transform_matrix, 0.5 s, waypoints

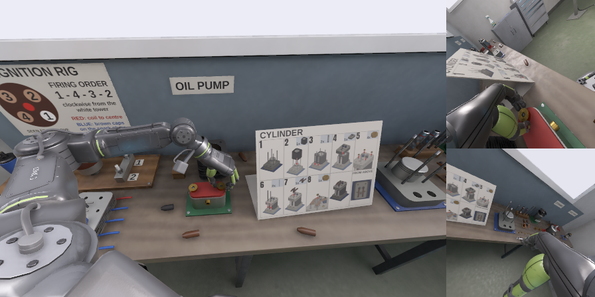R 364 -471 371, 0 0 -100, 100 0 0, 96, tips 15 -12 123, 21 106 124, 4 106 125, -13 107 122, -28 104 102. L 397 202 101, -1 0 -100, -36 93 0, 27, tips 15 -25 125, 24 -67 125, 7 -67 126, -10 -40 66, -22 -39 59. Base. Head 28 42. Camera 95 39 573, 66 35 -67, 47 -89 0
right matrix: 0.000 1.000 -0.002 0.364 1.000 0.000 0.001 -0.471 0.001 -0.002 -1.000 0.371; gripper: 0.096; thumb: 0.015 -0.012 0.123; index: 0.021 0.106 0.124; middle: 0.004 0.106 0.125; ring: -0.013 0.107 0.122; little: -0.028 0.104 0.102
left matrix: -0.934 -0.357 -0.008 0.397 -0.357 0.934 -0.003 0.202 0.008 0.000 -1.000 0.101; gripper: 0.027; thumb: 0.015 -0.025 0.125; index: 0.024 -0.067 0.125; middle: 0.007 -0.067 0.126; ring: -0.010 -0.040 0.066; little: -0.022 -0.039 0.059
base: 0.000 0.000 0.000
head: 0.484 0.735

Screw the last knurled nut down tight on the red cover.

right matrix: 0.000 1.000 -0.001 0.363 1.000 0.000 0.002 -0.471 0.002 -0.001 -1.000 0.371
left matrix: -0.936 -0.353 -0.007 0.397 -0.353 0.936 -0.003 0.200 0.007 0.000 -1.000 0.101; gripper: 0.011; thumb: 0.015 -0.027 0.125; index: 0.024 -0.062 0.125; middle: 0.007 -0.061 0.126; ring: -0.010 -0.040 0.065
